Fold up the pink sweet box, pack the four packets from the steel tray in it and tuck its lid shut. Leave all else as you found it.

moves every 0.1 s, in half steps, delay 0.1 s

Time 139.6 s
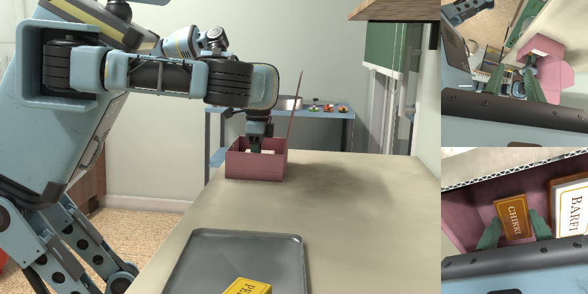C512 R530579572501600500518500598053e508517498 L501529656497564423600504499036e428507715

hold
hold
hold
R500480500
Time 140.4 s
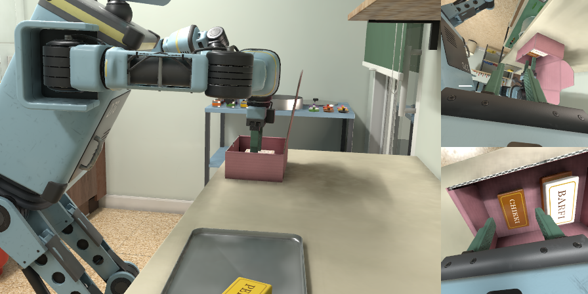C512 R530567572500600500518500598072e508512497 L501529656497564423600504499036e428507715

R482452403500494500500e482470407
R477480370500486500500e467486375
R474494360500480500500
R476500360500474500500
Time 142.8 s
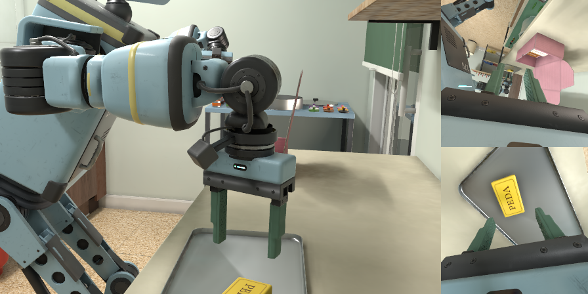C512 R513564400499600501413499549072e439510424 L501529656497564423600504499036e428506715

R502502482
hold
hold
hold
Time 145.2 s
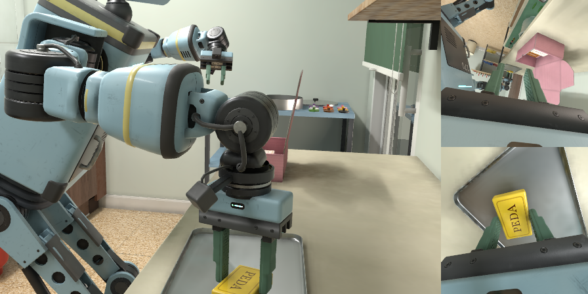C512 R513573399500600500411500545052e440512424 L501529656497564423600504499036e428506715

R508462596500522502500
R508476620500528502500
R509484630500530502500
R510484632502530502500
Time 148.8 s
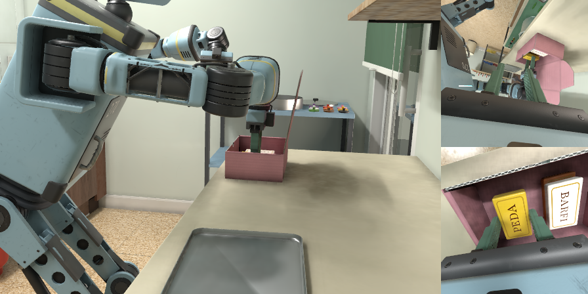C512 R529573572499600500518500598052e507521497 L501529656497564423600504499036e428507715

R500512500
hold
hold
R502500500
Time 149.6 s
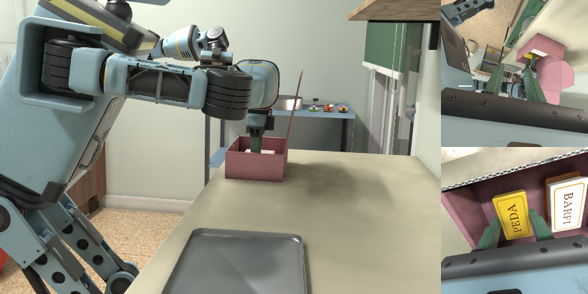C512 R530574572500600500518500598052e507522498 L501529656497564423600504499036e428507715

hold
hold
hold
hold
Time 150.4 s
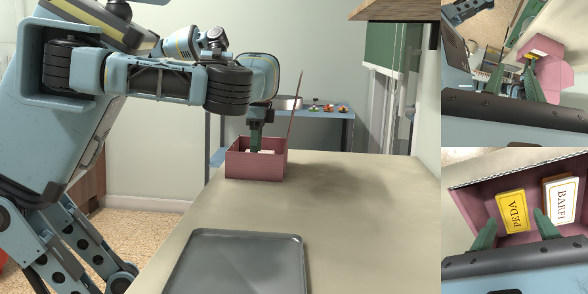C512 R529567572500600500518500598066e508520497 L501529656497564423600504499036e428507715

R459422470504480498500
R468456419507456493500e484480405
R476478386509440491500e469492373
R479482377509436491500e454502366
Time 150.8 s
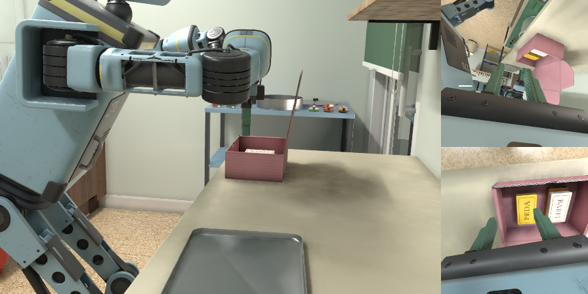C512 R521553562503600504496496600066e507513488 L501529656497564423600504499036e428507715

R481486391509442491500e448506381
R485490411507452493500e450504407
R490496445504470496500
R498498478
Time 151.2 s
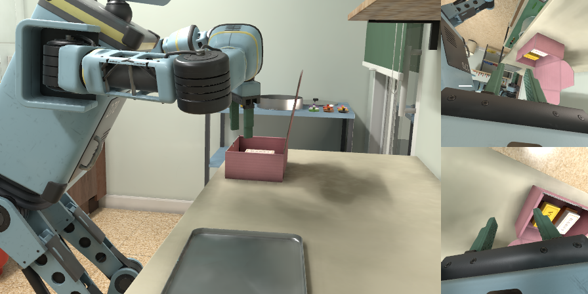C512 R518550540506599511458492590066e496513462 L500529656497564423600504499036e428507715

hold
hold
hold
B499502498
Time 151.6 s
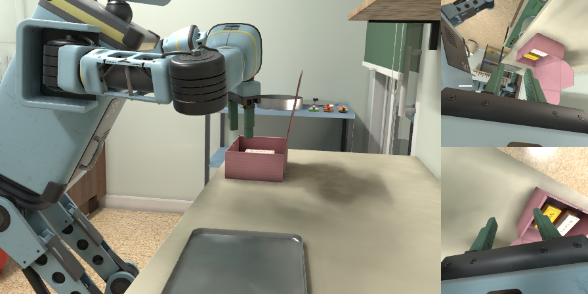C512 R518550539506599512456492589066e494513459 L501529656497564423600504499036e428507715

B496507495
B493514491
B490521486
B487526482
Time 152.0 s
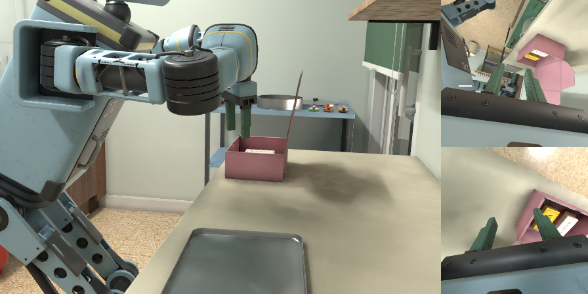C512 R515550541506599512457492590066e491513461 L500529658495564424600504497036e429507718

B485530480
B484532478
B483534476
B483534476
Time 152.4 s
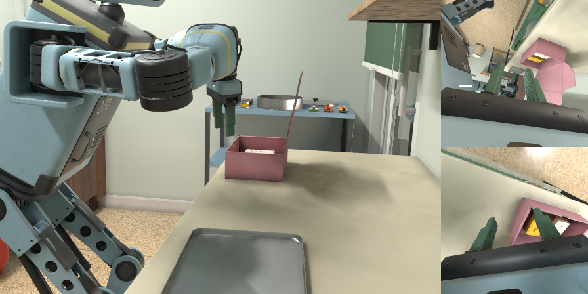C512 R506550548507599511463492593066e479513469 L499529666490564424599504491036e431507729

B484533477
B485531479
B487527482
B489522485
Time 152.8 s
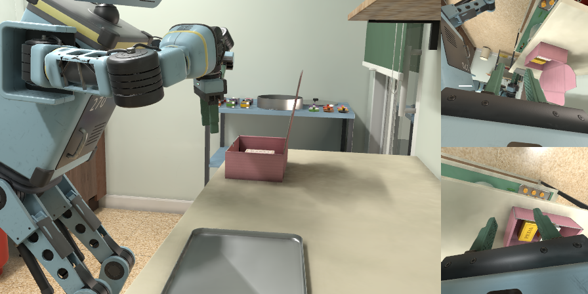C512 R498550556508599510470492595066e464513479 L499529674485564425599504484036e436507742

B492516488
B495509493
hold
hold
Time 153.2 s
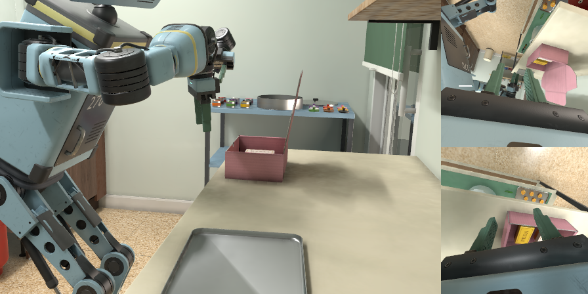C512 R494550559508599510473492596066e457513485 L499529678483564425598504481036e438507749

hold
hold
hold
R523484486504484496470 L524502481
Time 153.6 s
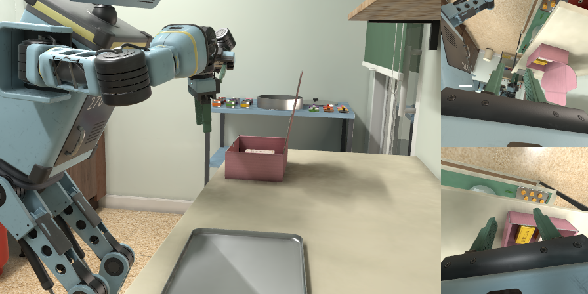C512 R495550559508599510473492596066e457513485 L499529677483564425598504481036e438507748

R547468467507468493500 L552502456
R569454451509454489500 L576504436
R581446443511444487500 L589504427
R584440441511438485500 L594504422
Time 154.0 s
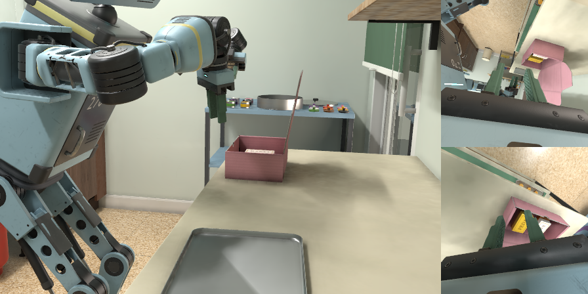C512 R506542551510598518447490584036e455512483 L511530667482564425598504481036e451511745

R586440441511438485500 L596504422e608518433
R586442441511438485500 L596504422
R585446447511440485500 L594504422500500498500
R585466467509452487500e541472548 L583506431
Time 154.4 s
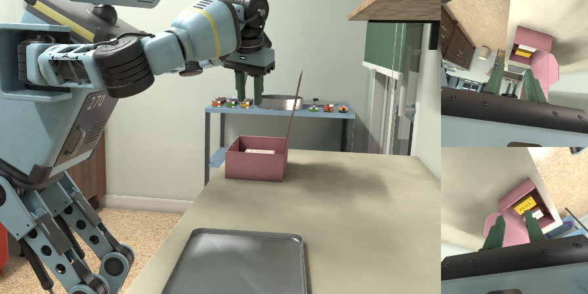C512 R525529538507595530414491551036e458509485 L532530650482564425598504480036e475516730

R586490491505464489500e547474562 L574504440
R581500504503472492500 L571504444
R571502505503478492500 L573502444
R561504506501482494500 L574502442e547482413
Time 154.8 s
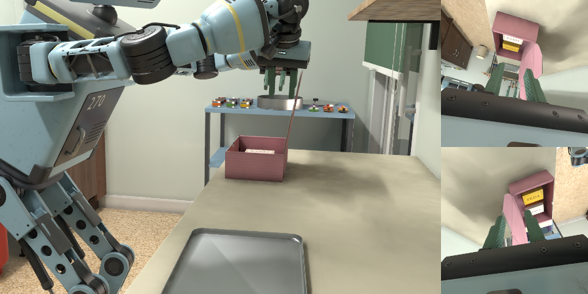C512 R542526536504593536403494526036e468503498 L549531636482564425598504480036e490517713

R541504504500488496500 L568504443
R517502504 L563502449
L543502465
L519500486
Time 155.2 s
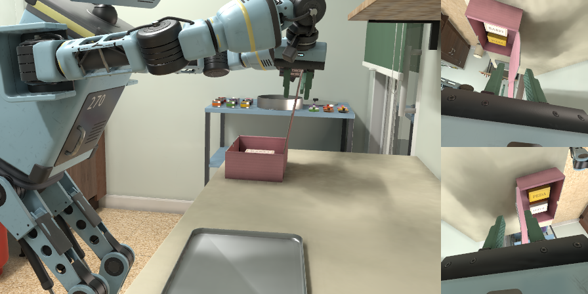C512 R549526536503593537402496518036e474499511 L563532624482564425598504480036e500513692

hold
hold
hold
hold
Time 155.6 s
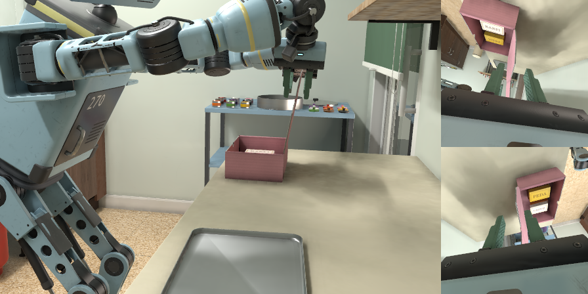C512 R549526536503593537402496518036e474499511 L564532623483564425598504480036e502512688

L500498500
R500500498 L498496500
hold
R500500498
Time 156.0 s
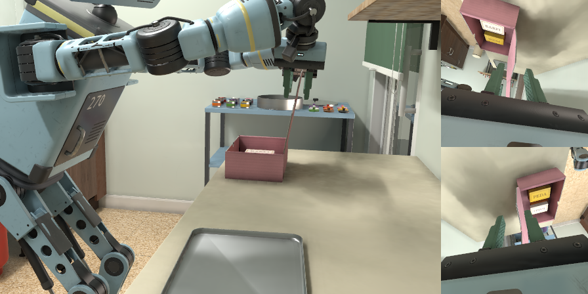C512 R549526536503593537402496519036e474499510 L564531623483564425598504480036e501512688

hold
hold
R497520510500500500494 L497512486500500500494
R494538521 L493526473
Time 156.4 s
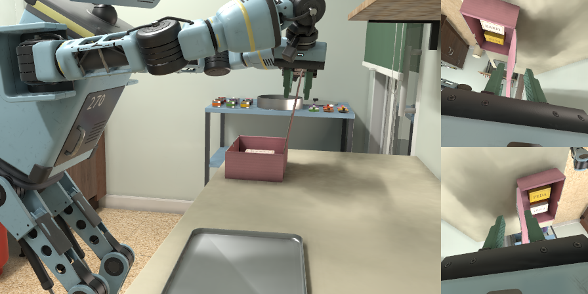C512 R549526536504593537402496519035e474499510 L564531623483564425598504480036e501512688

R492548523 L488532465
R490546523 L482530466
R486540520 L481524474
R486528516 L482518482
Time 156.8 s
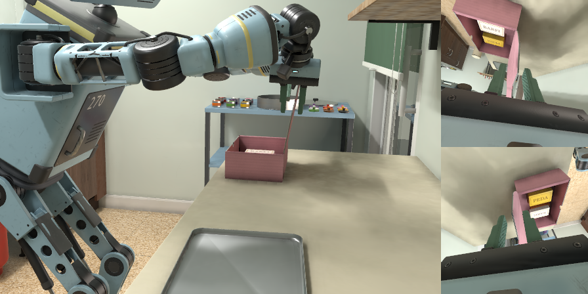C512 R547537541504593537402496519030e472507506 L561538616483564425598504480030e501517689

R491514509 L489510489
L496504496
hold
hold
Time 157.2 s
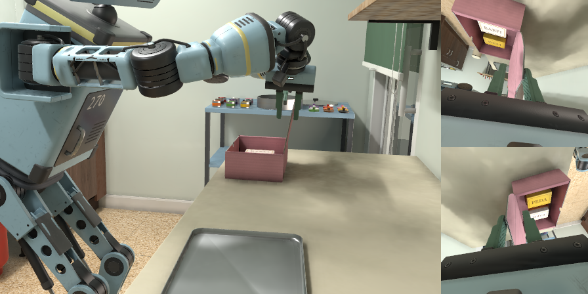C512 R546539543504593537402496518030e471510504 L559540614483564425598504480030e501519690

hold
hold
hold
hold
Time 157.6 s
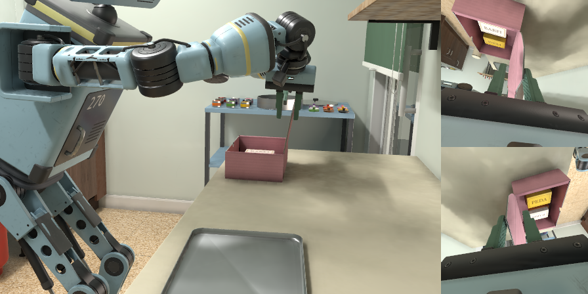C512 R546539543504593537402496518030e471510504 L559540614483564425598504480030e501519690

R500500500500500500470 L500500500500500500470
hold
hold
hold
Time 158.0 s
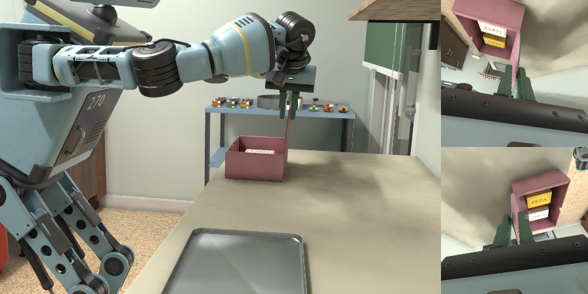C512 R546539543504593537402496518007e471510504 L559540614483564425598504480004e501519690

hold
R502500500
R498500500500508498500 L498500500500492498500e494498521
R492498503498522498500 L492500501500478496500e481504554
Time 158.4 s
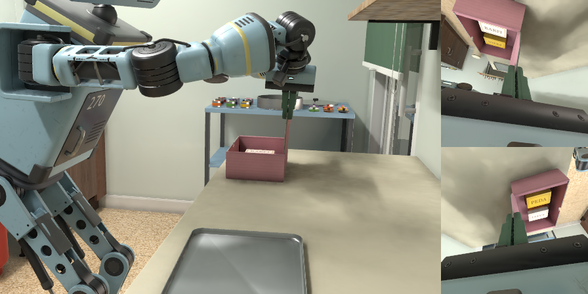C512 R546539543504593537402496519002e471510504 L559540614483564425598504481002e501519690

R484498506498536496500e473508455 L484500502499466494500e470508576
R479500508499546494500e469508449 L478502500499456492500
R477500510499552494500 L476502498499450492500
R479500510500552496500 L476502498499448492500
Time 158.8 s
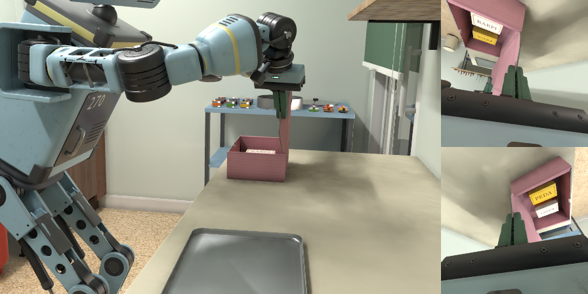C512 R542539544519593533411502546002e466512495 L555540614508564424599499510002e495520704

R481500512500552496500 L476504496497448492500
R483502512502552496500 L477504494497450494500
R483502512502550496500 L479506492497454494500e488504517
R485502512502550496500 L481506492497454494500e496520502
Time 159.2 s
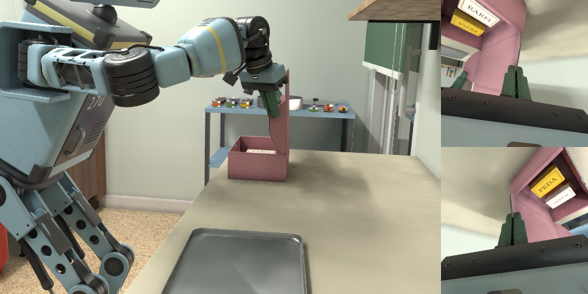C512 R538540547535591523436506576002e461514488 L550540613540561432588495547002e488517716

R487502513502550498500 L481506492495452494500e505526487
R487504513504552498500 L483508490496450496500e515526472
R488506515506556495500 L485508488493446495500e524528455
R489504515506558495500 L487508487493442495500
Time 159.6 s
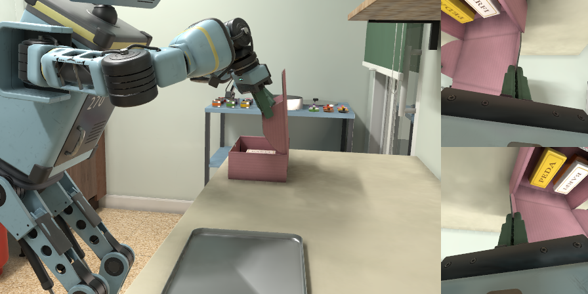C512 R535540550547588510469506595002e460514488 L545541611565556449564495576002e489522714

R492504517506560495500 L491508487491442495500
R492508517507558491500 L489510489489442491500
R486512516506554483500 L485516491486444483500e526538417
R479520510503542472500 L479522496485458471500
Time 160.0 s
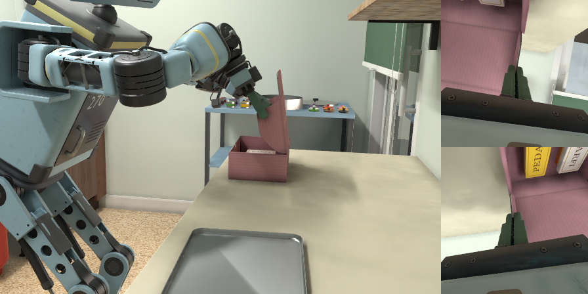C512 R533541555556583492511502599002e464515493 L541542607585547476528499596002e495529699

R470530503496520458500e489528489 L475532507486478457500
R466536500491506455500e480532478 L473538515489492453500
R470532497490500461500e480532482 L476534517492498459500
R481524496493500475500e487524489 L486524516495498472500
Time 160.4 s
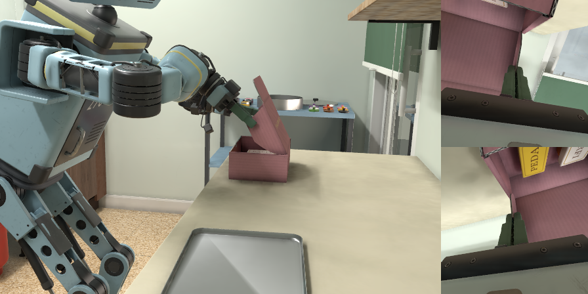C512 R526547557578560484521498598002e463521492 L535548607597516482518502598002e495539693

R491512495497502488500 L497514510497496486500
hold
L505502508
hold
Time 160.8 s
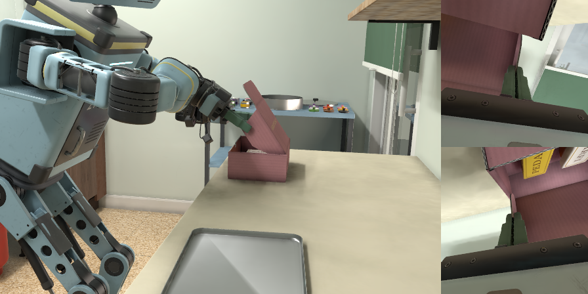C512 R524549558584553484520499598002e461524491 L533550608598507481519502598002e492543695

R500500500500500500500
hold
hold
hold
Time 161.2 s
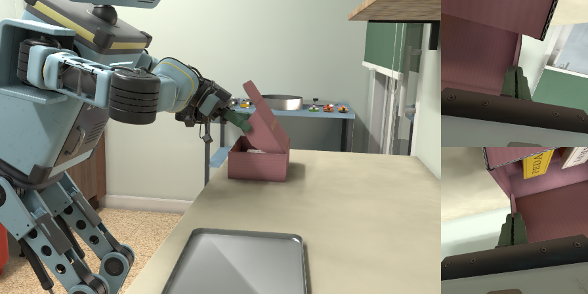C512 R524549558584552484519499598002e461524491 L533550608598507481519502598002e492543695

R500500500500500500500
hold
hold
hold
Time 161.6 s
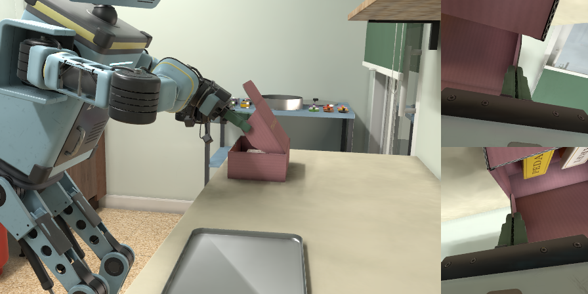C512 R524549558584552485519499598002e461524491 L533550608598507481518502598002e492543695

hold
R500500498500500500540
R500500498500500500540
R500500500502500500540
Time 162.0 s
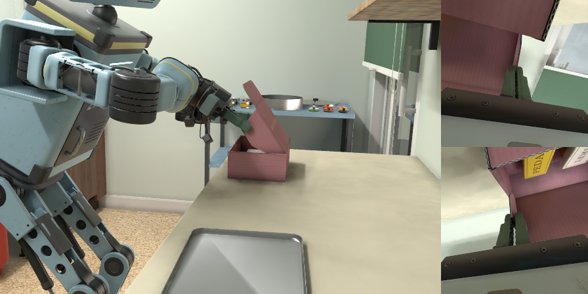C512 R524549558584552484519500598013e461524491 L533550608598507482518502598002e492543695

R502502500502500500540
R502502500500500500530
hold
R500500502
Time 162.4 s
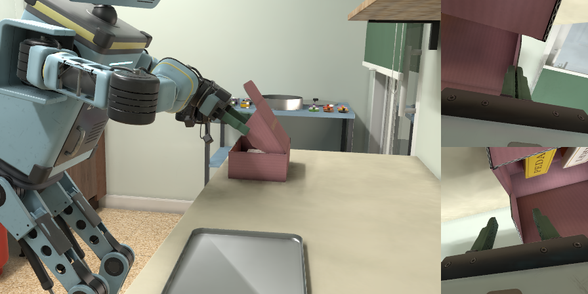C512 R524549558584552485519499598065e461524490 L534550609598507483517502598002e492543694

hold
R492494499500504500500
R475482495502506502500
R462472484500500504500
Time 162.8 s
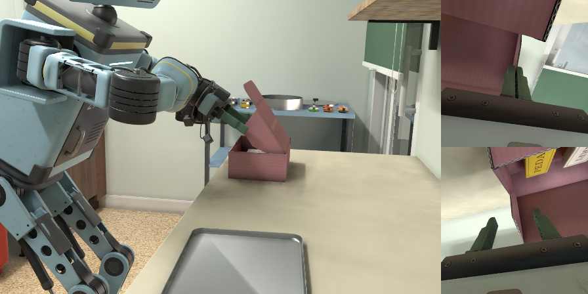C512 R523548558583553483520499598065e461524491 L534550609598507483517502598002e492543694

R460468460497490508500
R465470433493480515500e428460423
R474474404490470519500e387452401
R488476405487460526500e378454410
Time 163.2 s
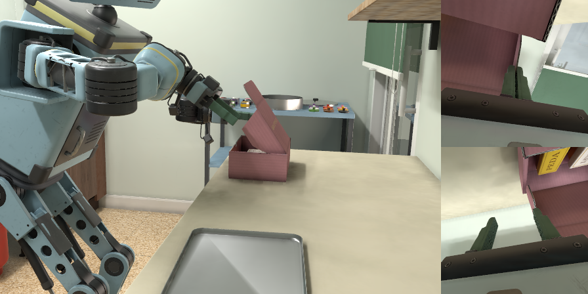C512 R515542547580559490510504599065e452518481 L534550609598507483517502599002e492543694

R508468445485452532500e429454455
R527462485484446536500
R532462503482442538500
R533460505482440538500
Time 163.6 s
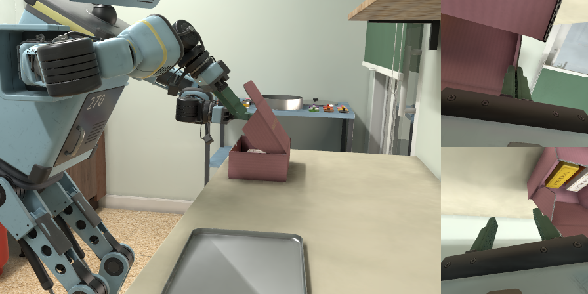C512 R517535536563577508471514595065e437508469 L534550609598507483517502599002e492543694

R531460505482440538500
R531462505480440536500
R531462505480440536500
R530468521482442536500
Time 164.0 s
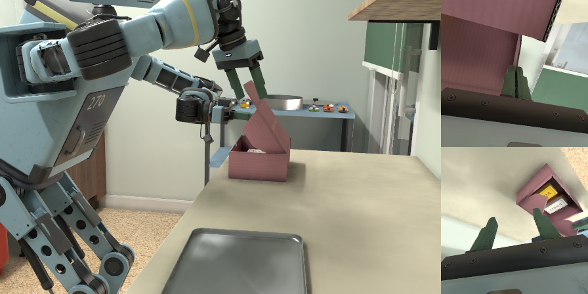C512 R524526537532593516430512570065e448501477 L534550609598507483517502599002e492543694

R531484563483446534500e587462604 Le500500502
R532498597483452530500e587468626
R530504612485456526500e579474639
R528506612486462524500
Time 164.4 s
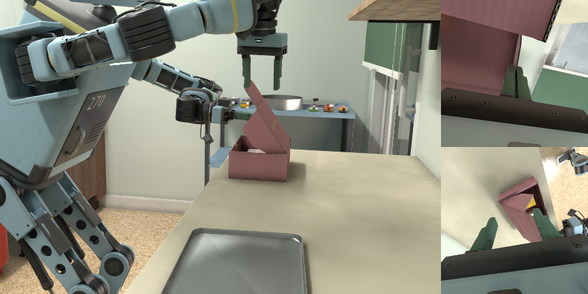C512 R531523552502599510407498536065e467493500 L534550609598506483517502599002e492543694

R528504612490472517500
R524506612493482511500
R501514588497492506500
R475526555498498504500
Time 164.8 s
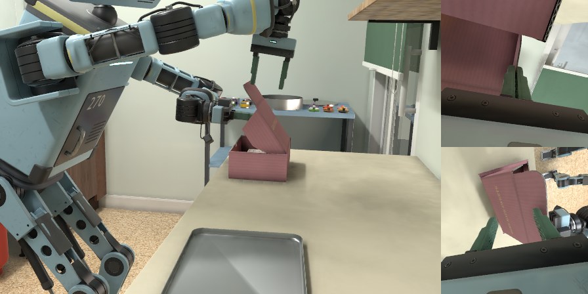C512 R535524576488599502402488518065e478490532 L534550609598506483517502599002e492543694

R464540526
R467550511e502522460 L500500498500500502500
R481560506502500504500
R496564502503500506500
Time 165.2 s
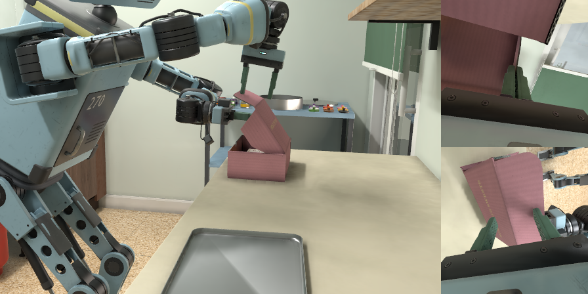C512 R528533581486599502403486518065e479494531 L534550609598506483517502599002e492543695

R508556499503502510500
R512542499503502514500
R510524499503502510500
hold
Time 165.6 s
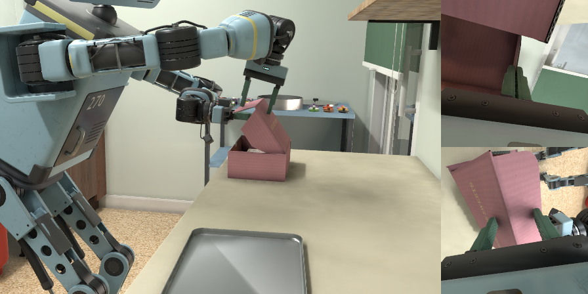C512 R529541581477597504404477518065e480500533 L534550609598507483517502599002e492543695

hold
R502514498500500500497
R502512498500500500496
hold
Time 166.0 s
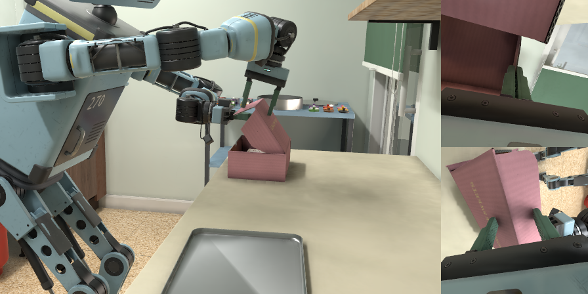C512 R530541581477597504404477518063e480501534 L534550609598507483517502599002e492543694

L502500500500500500510
hold
hold
hold
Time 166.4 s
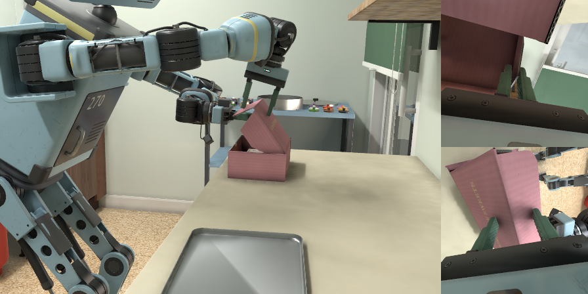C512 R529542581477597504404477518062e480501534 L534550609598506483517502599012e492543695

R504508498502502502503 L500502498
L490508501
R502506498500500500500 L480516502
L470522505
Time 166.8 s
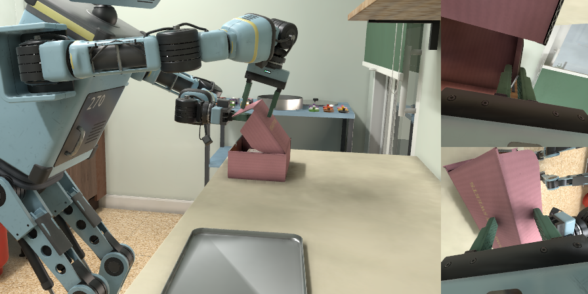C512 R529542581476597505405475518065e480501534 L532551609598506483517502599012e492544694

R504504498 L467524511500502502500
L489518549501506510500e480482564
L519506589502512518500e464442622
R504504500500500496500 L542500580503522532500e457416629
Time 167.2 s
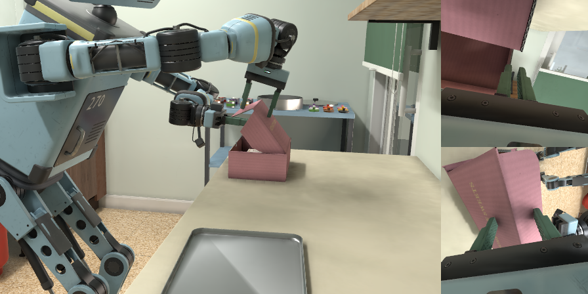C512 R529542581476597504405475518066e480501535 L529555616597511480520503598012e489545700

R502506500 L553496545505530544500e464406598
R502508500499502494500 L554494519505530546500
R502508500499502494500 L551494507502528542500
R502508500499500494500 L546494501502528540500e494430523
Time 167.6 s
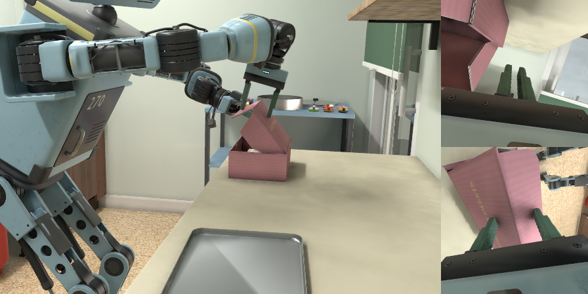C512 R529543582478598504404478518065e480502533 L540554626583540462538508592012e481526722

R502508500499500494500 L540496502502526536500e503438506
R502506500499502494500 L536498500501522532500e508448497
R502506500499502494500 L532502499501520530500e511458491
R504506502499500494500 L534502495503520530500e520466478
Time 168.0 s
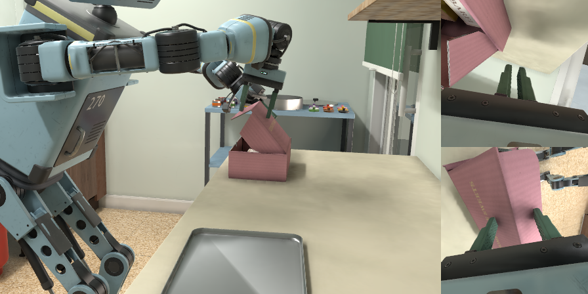C512 R528544582481598503403481517065e480502532 L548554626562559449551518584012e481514724

R504508502499500494500 L533512485503522532500e529484467
R502508502499502494500 L531524471504524536500e539510452
R502508500499502494500 L531528465504524536500e546522437
R502506500499500494500 L528528463501524534500
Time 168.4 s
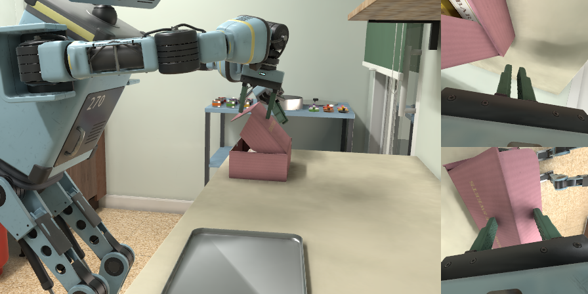C512 R528545582484599502403484517065e480502530 L556556622537573443558530575012e488510717

R502508500499500494500 L527528465501524532500
R502508500 L527528467503522532500
R502506500499502494500 L526526463503520530500
R502508502499502492500 L521528452503518526500
